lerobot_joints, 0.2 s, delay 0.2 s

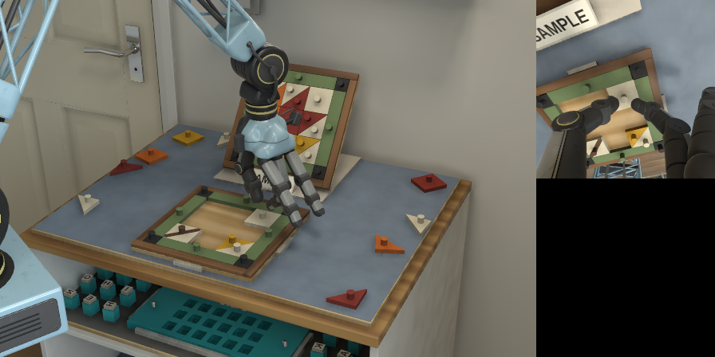R joints -22 31 -17 113 15 37 77, 657 78 77, 1 0 -100, 13 -99 0, 18, tips 0 -22 176, 30 117 164, 0 19 177, -30 121 160. Torso joints 483. Base. Camera -130 -1101 864, 49 73 -47, 82 -57 -2
{"j1.pos": -21.5, "j2.pos": 30.9, "j3.pos": -17.4, "j4.pos": 113.0, "j5.pos": 14.5, "j6.pos": 37.4, "j7.pos": 77.4, "grip.pos": 12, "thumb_x.pos": 0.0, "thumb_y.pos": -22.5, "thumb_z.pos": 175.8, "index_x.pos": 30.3, "index_y.pos": 117.2, "index_z.pos": 163.6, "middle_x.pos": 0.0, "middle_y.pos": 18.7, "middle_z.pos": 177.3, "ring_x.pos": -30.3, "ring_y.pos": 120.8, "ring_z.pos": 159.8, "t1.pos": 482.9, "forward.pos": 0.0, "left.pos": 0.0, "turn_left.pos": 0.0}

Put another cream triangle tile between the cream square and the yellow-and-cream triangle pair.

{"j1.pos": -14.2, "j2.pos": 34.1, "j3.pos": -14.0, "j4.pos": 105.4, "j5.pos": 11.6, "j6.pos": 41.5, "j7.pos": 62.6, "grip.pos": 13, "thumb_x.pos": 0.0, "thumb_y.pos": -22.8, "thumb_z.pos": 176.4, "index_x.pos": 30.3, "index_y.pos": 124.9, "index_z.pos": 157.3, "middle_x.pos": 0.0, "middle_y.pos": 20.6, "middle_z.pos": 177.8, "ring_x.pos": -30.3, "ring_y.pos": 124.3, "ring_z.pos": 156.5, "t1.pos": 482.9, "forward.pos": 0.1, "left.pos": 0.0, "turn_left.pos": 0.0}
